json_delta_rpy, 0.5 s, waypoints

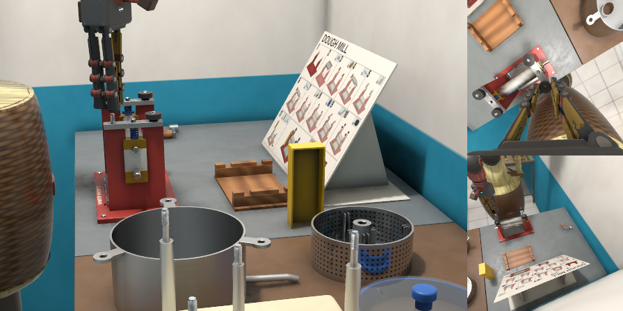R 307 -103 224, 0 0 -100, -60 -80 0, 27. Camera 126 -1412 523, 28 91 -30, 95 -30 -1

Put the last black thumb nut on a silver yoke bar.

{"arm": {"position": {"x": -0.4, "y": -0.6, "z": -17.9}, "rotation": {"roll": -0.1, "pitch": -0.3, "yaw": 0.1}, "grip": 0.14}}
